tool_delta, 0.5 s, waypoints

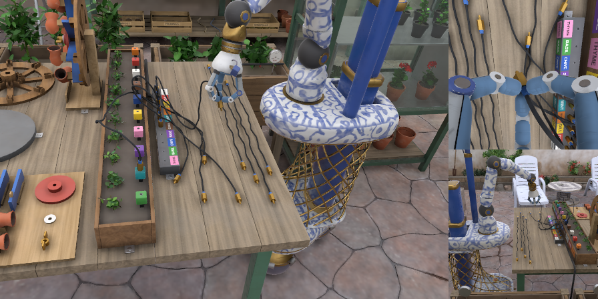R 42 617 987, -12 95 -27, -94 -2 34, 9, tips 0 -11 131, 11 6 132, -12 6 132. Base. Camera 805, 6 63 77, 100 -9 0

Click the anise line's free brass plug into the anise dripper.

R385574450502497415491t500504497i489496492m511495491 B500500500
